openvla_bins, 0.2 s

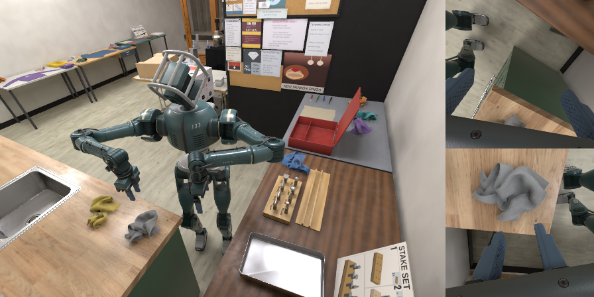R -389 201 948, 7 79 60, 15 -61 78, 38. L -82 213 901, 6 79 61, -15 61 -78, 110. Base. Camera 1005, -7 -79 -61

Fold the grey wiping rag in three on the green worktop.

128 128 128 128 128 128 87 128 128 128 128 128 128 255 132 125 123
